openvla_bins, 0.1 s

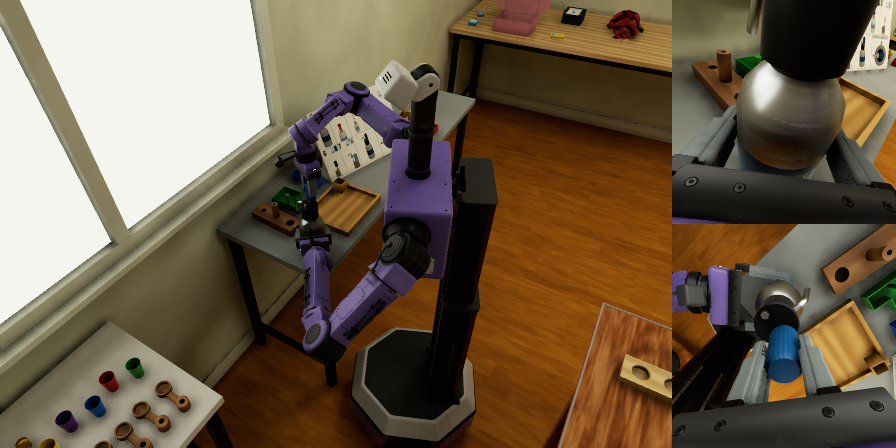R -85 -113 1569, 5 73 68, -49 -57 66, 33. L -83 26 1677, -13 -45 88, 99 -13 7, 88. Base. Camera 1253, -5 -73 -68

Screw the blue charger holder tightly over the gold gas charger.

128 128 128 128 131 130 70 128 128 128 128 128 128 218 128 128 128
